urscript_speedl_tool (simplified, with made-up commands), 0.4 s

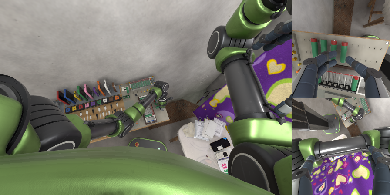R 243 192 139, 0 100 0, 17 0 99, 126, tips 0 -75 146, 12 74 147, -12 74 147. L 104 911 340, -4 99 14, 27 14 -95, 20, tips 0 19 145, 12 -18 147, -12 -18 146. Base. Head 10 66. Camera 1814, 0 91 41, 100 0 0

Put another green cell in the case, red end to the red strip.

right: speedl(in_tool([0.002, -0.001, 0.000, 0.00, 0.00, 0.00]), a=5)
right: rq_move(0)
right: set_thumb([0.000, 0.000, 0.000])
right: set_index([0.000, 0.000, 0.000])
right: set_middle([0.000, 0.000, 0.000])
left: speedl(in_tool([0.001, 0.002, 0.000, -0.01, 0.00, 0.00]), a=5)
left: rq_move(215)
left: set_thumb([0.000, 0.000, 0.000])
left: set_index([0.000, 0.000, 0.000])
left: set_middle([0.000, 0.000, 0.000])
set_base([0.000, 0.000, 0.000])
set_head([0.00, 0.00])
